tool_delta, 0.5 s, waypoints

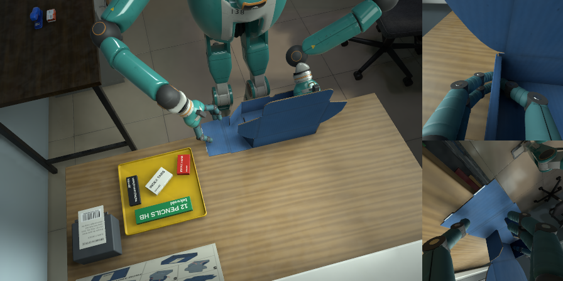R -50 951 576, 52 85 6, 32 -26 91, 66, tips 0 -49 147, 12 34 147, -12 34 147. L 304 959 585, 28 60 -75, -95 5 -31, 3, tips 0 17 143, 12 -3 145, -12 -3 146. Base. Camera 1774, -5 88 48, 100 6 0

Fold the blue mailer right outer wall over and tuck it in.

R488516479482487541501t500506499i500507500m500507500 L492498505501504500497t500478490i500517491m500520489 B500500500
